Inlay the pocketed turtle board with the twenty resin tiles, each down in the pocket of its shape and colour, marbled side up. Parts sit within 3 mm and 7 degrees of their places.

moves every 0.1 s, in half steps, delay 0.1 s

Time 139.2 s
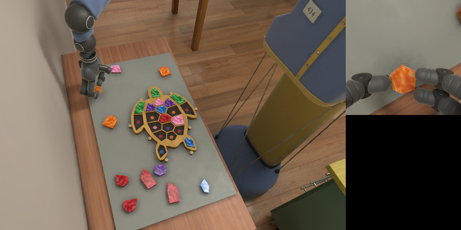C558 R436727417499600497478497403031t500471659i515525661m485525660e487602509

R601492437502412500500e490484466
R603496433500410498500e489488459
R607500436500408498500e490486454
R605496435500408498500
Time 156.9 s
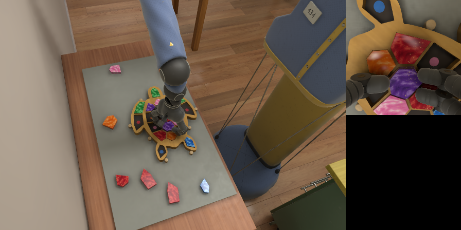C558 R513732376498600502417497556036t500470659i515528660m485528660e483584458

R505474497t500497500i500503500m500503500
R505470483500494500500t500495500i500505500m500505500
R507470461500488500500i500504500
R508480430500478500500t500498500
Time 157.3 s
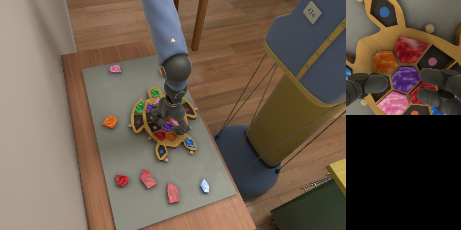C558 R514727374498600502416497554043t500466659i515532660m485532660e483582457

R511492404500470500500
R512498386500464500500m500501500e521498394
R514498377500462500500
R514496375500460500500
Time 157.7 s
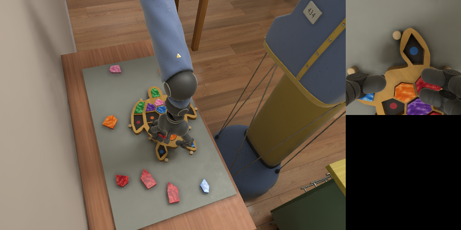C558 R515725354498600502406497534046t500465659i515533660m485533660e486580441

R513498378500460502500
R513500378498460502500
R513506380498462500500
R511514390498466502500
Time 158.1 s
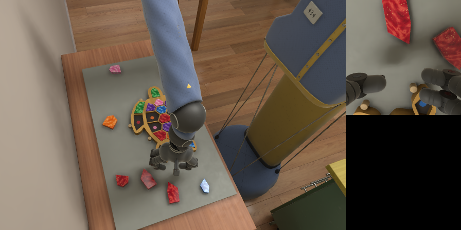C558 R517726328498600501400498506046t500465659i515533660m485534660e493580417

R511520406498472502500
R508524434498480502500
R505526460498486502500
R503528482
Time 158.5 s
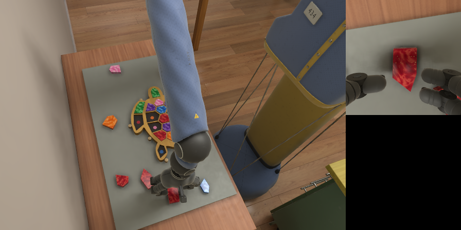C558 R519731310497600501401498487046t500465659i515533660m485534660e501584401

R503528496
R502518500
hold
R502498498500500500500
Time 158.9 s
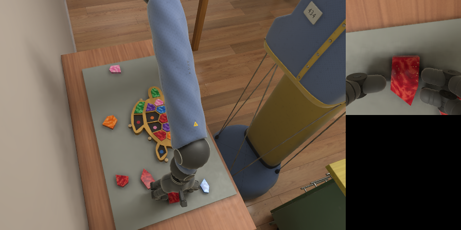C558 R519736309497600500401497485046t500465659i515533660m485534660e502588398

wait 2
R500498500500502500500t500503500i500496500m500496500
Rt500504500i500495500m500495500
R500498500t500503500i500495500
Rt500505500i500495500m500495500
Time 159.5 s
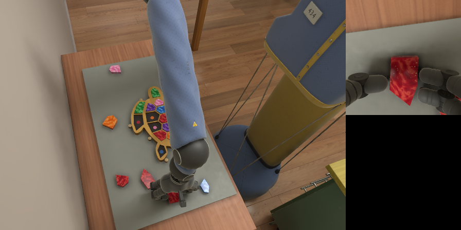C558 R519736309498600500401498486040t500468659i515530660m485530660e502588398

Rt500505500i500495500m500495500
Ri500495500m500495500
Rt500498500i500499500m500495500
Rt500499499m500499500
Rt500502498i500498499m500499499
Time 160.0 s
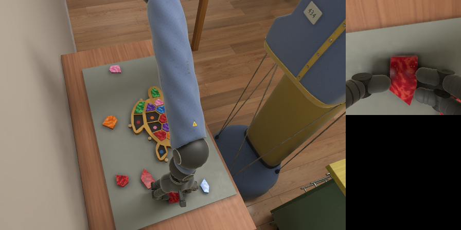C558 R518736309497600500401497486033t500470659i515526660m485525660e502588398

R502496500
R502484500t500504499i500497499m500498499
R504470503500504502500
R506458513500514502500t500504499i500497499m500497499
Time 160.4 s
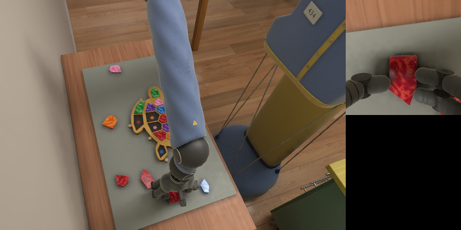C558 R519734309497600500401497486032t500471658i515525660m485526660e502587398

R509456532500528500500m500496499
R512462559500550498500i500496499
R516472580500570498500
R517484597502584500500e462512577
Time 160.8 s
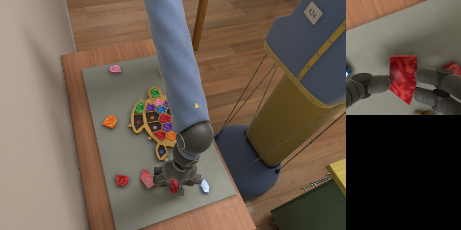C558 R520726318497600500401497514031t500471659i515525660m485525660e498583406

R520494603502590500500
R524498606502592498500
R522500607502592498500
R522498605502594500500
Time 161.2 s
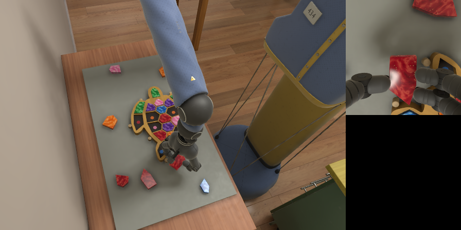C558 R524725340498600502429497571031t500471659i515525660m485525660e490587424

R522500607502594500500e474528591
R522498607500594500500e477522597
R522498605500594498500
R523500608502594498500
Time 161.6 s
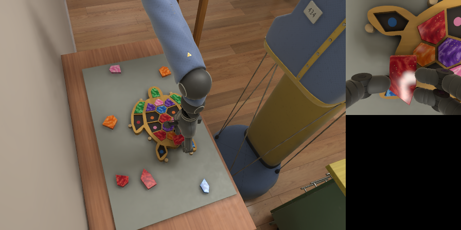C558 R528725362499600502489498599031t500471659i515525660m485525660e484592444

R522498607502594498500
R520500605502592500500e492520604
R520502605502592500500e495516607
R520506593502582498500e501520598
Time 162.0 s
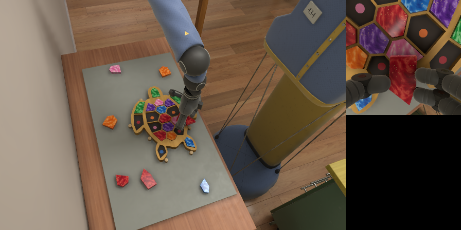C558 R532725385501600502554497584031t500471659i515525660m485525660e482597466

R517508576502568498500e503522584
R513510555502550500500e503516562
R508510534500532500500
R505506515500516500500
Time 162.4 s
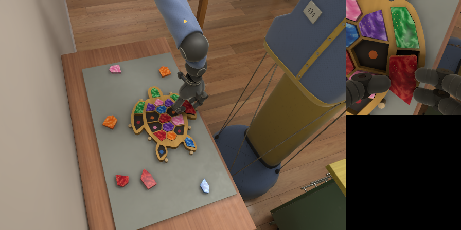C558 R535727400503600502585497552031t500471659i515525660m485525660e482601483

hold
R504496499502500500500
hold
hold
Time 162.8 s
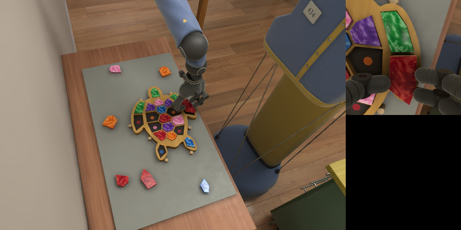C558 R535728401503600502587497549031t500471659i515525660m485525660e482602485

R502498498
R503502496502500500500
R503506494502500502500
R503508494502500502500
R502510498
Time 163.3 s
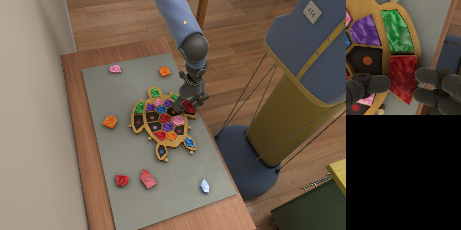C558 R536728401502600503587497549031t500471659i515525660m485525660e482602483

R502510500
R502510500
R502508498
R502508498
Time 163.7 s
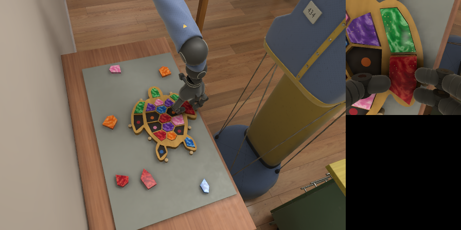C558 R535731401502600503587497549031t500471659i515525660m485525660e482604482

R502506498
hold
hold
Rt500503499m500496498
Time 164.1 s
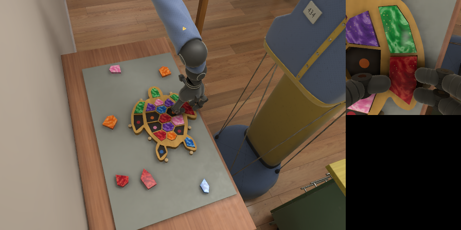C558 R535733401502600503587497548031t500471659i515525660m485525660e482605482

Rt500502500i500498500m500498499
R502494498t500499500i500501500m500501500
R502484498t500498500i500502500m500502500
R502474502t500497500i500503500m500503500
R498468514t500493501i500509500m500509500
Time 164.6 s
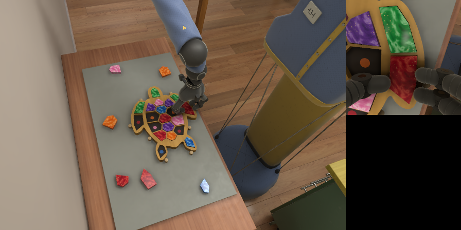C558 R535731400502600503587497549033t500470659i515526660m485526660e482604482

R488468530500502500500t500493501i500509501m500509501
R476476557t500495501e512478583
R466486579500504500500m500503501
R457492596
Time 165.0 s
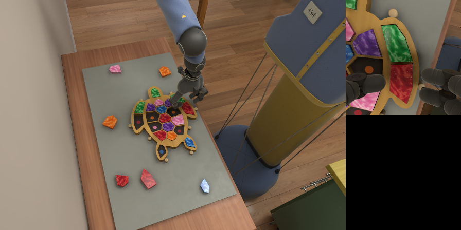C558 R532726407502600503588497548048t500463660i515534661m485535661e483600492

R455496602500504500500
R453496603500504500500e544488642
R454498601500504500500e551488637
R451504603500504500500e559496636
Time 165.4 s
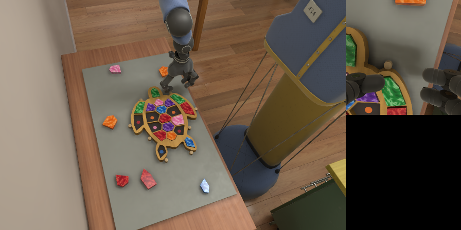C558 R523725428502600502589497545050t500463660i515535661m485535661e491598520

R454512601500504500500e563502627
R457520592
R464522575500502500500
R476524553502502500500
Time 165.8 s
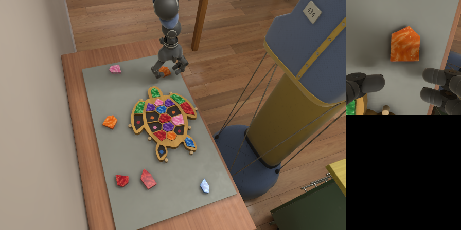C558 R513728449503600501590497543050t500463660i515535661m485535661e503597545

R486524532
R494516513
R501504504
hold
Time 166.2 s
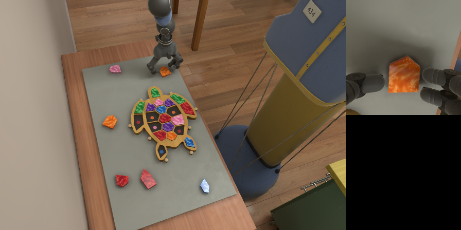C558 R509733458503600502590496542050t500463660i515535661m485535661e508600552

hold
hold
R502498498
hold
R501498496
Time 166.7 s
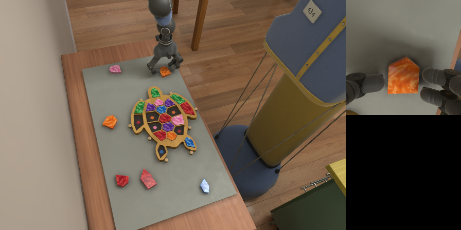C558 R509733458503600502590496542050t500463660i515535661m485535661e508600553

hold
hold
hold
R504502501
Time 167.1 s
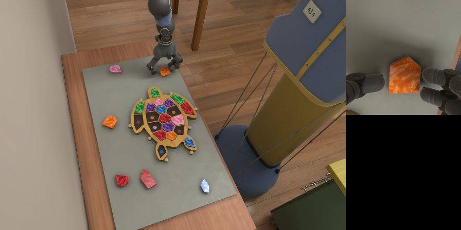C558 R509733457503600502590496542050t500463660i515535661m485535661e508600552

R506508501498498500500
R506510501
R504506501
R502502500
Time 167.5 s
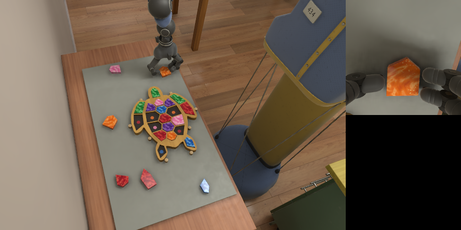C558 R509735458503600501590496543050t500463660i515535661m485535661e508601553

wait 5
R502496498
hold
hold
hold
Rt500506499i500495499m500495499
hold
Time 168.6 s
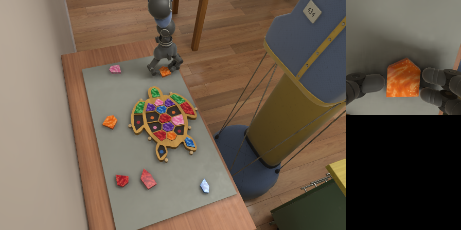C558 R509735458503600501590496543050t500463660i515535661m485535661e509601553

hold
Rt500504499i500494499m500495499
Rt500502499m500499499
Rt500503499i500499499m500498499
Rt500505498i500498499m500498499
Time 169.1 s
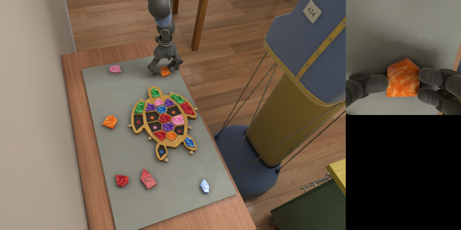C558 R509735458503600501590496543040t500468659i515530660m485531660e509601553

Rm500497499
R502490500t500505498
R504478501i500497499e505486505
R506464491500494500500
R507456475500482500500
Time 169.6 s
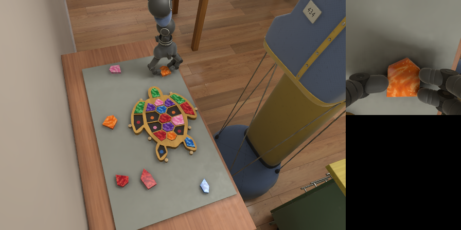C558 R509734458503600501590496543040t500468659i515530660m485531660e509600554

R511456449502464500500
R516466424502446500500
R521478404502432500500
R523488394500422500500e439490384
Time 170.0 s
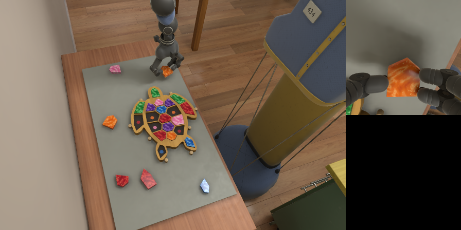C558 R511726449503600502577496564040t500468659i515530660m485531660e502596544

R524494388500418500500e442490378
R524498388500416500500e449496375
R526500389500418500500e457498377
R524500388500418500500e464498372
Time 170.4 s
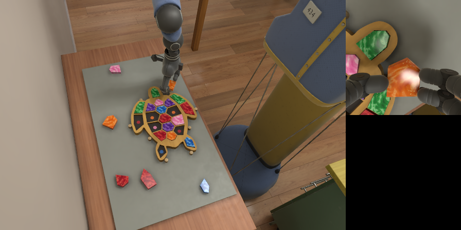C558 R515725426501600504529496596040t500468659i515530660m485531660e490594517

R523504396500424500500e473504388
R520506408498432500500e483508403
R518510432498448500500e490510431
R512506453498466500500e494504452
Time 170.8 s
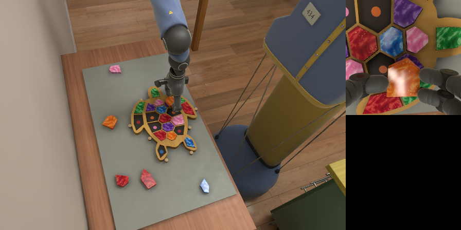C558 R519726405500600504474496597040t500468659i515530660m485531660e483594491

R508510475500480500500
hold
R502500498
hold
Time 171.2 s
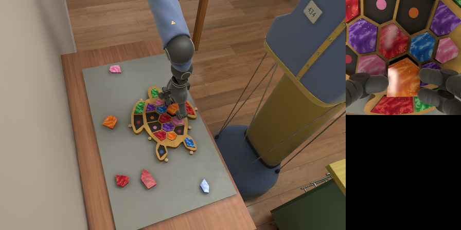C558 R520728398499600504457496590040t500468659i515530660m485531660e482595483

R502496498
R500498498498502500500
R501502496
R500506498
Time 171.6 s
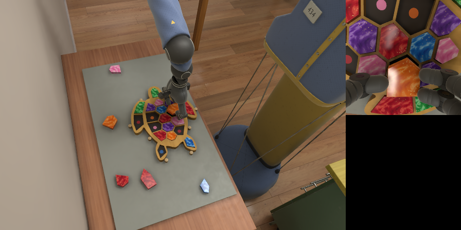C558 R520728398499600503458497591040t500468659i515530660m485531660e482595483

R500506498500502500500
R500506498
R502506498
R504506499
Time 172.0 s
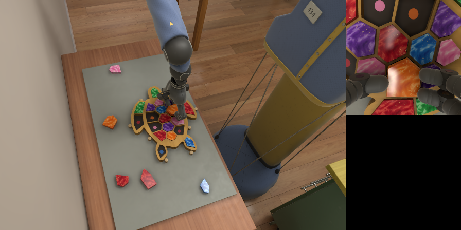C558 R520730397500600503459497591040t500468659i515530660m485531660e482596484

R504506501
R504504501
hold
R502498498
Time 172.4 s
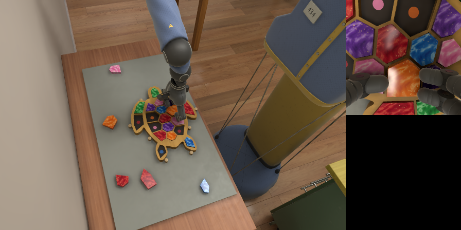C558 R520731398500600503459497591040t500468659i515530660m485531660e482597484

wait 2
Rt500502499i500498499m500498499
R504494499t500499500i500499500m500499500
R504484499t500498500i500502500m500502500
R503474496500498500500t500497500i500503500m500503500
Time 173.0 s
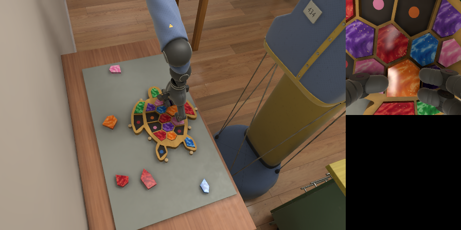C558 R520731397500600503459497591040t500468659i515530660m485531660e482597483

R507470485500494500500m500502500
R514472466500488502500t500499500
R525480439500478502500
R533490415502468500500e499494404
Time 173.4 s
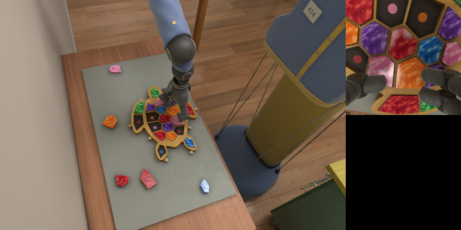C558 R521726393499600502454497588045t500466659i515533660m485533660e482594481

R540498399502462500500e500498384
R543498394500460500500e506500385
R542496392500458500500
R546502392500458500500
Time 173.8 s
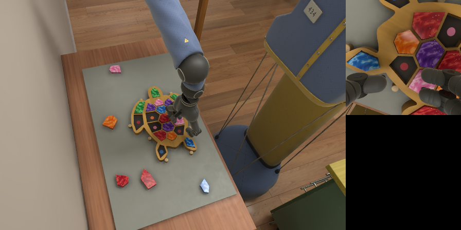C558 R529725372499600503431497572045t500466659i515533660m485533660e482593457

R544498392498458502500
R544496392498460502500
R544498392500460500500e531500394
R544500392500458500500e537498393
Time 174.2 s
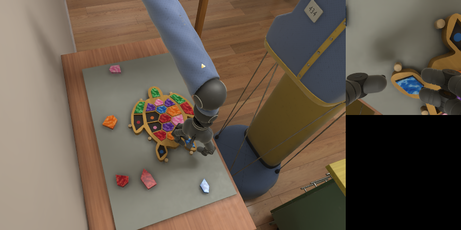C558 R537725349497600502413497549045t500466659i515533660m485533660e487594433

R542502390498458500500e540500399
R541502394498460500500
R539514405498464500500
R532518420498470502500
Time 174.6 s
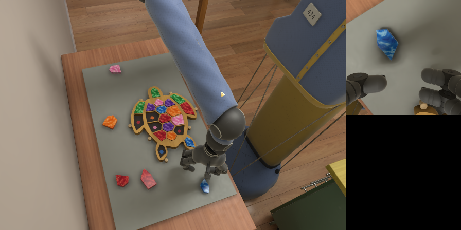C558 R546727327498600502402497520045t500466659i515533660m485533660e495593410

R522528445498478502500
R514530466498486502500
R507528485
R503526494
